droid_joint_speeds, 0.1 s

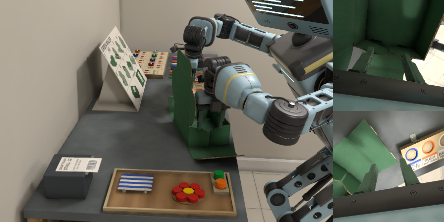R joints 139 35 -94 101 -81 102 -100, 510 -187 111, -1 -19 -98, -24 -95 18, 46. L joints 124 46 -78 114 96 -93 -13, 479 176 85, 4 -14 -99, -99 -16 -2, 60. Torso joints 309. Base. Camera 673 1438 665, -4 -92 -39, -100 3 2

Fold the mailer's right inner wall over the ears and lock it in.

[-0.05, 0.26, -0.20, -0.05, -0.39, 0.00, -1.42, 0.58, 0.00, 0.00, 0.00, 0.00, 0.00, 0.00, 0.00, 0.45, -0.001, 0.000, 0.000, 0.00]
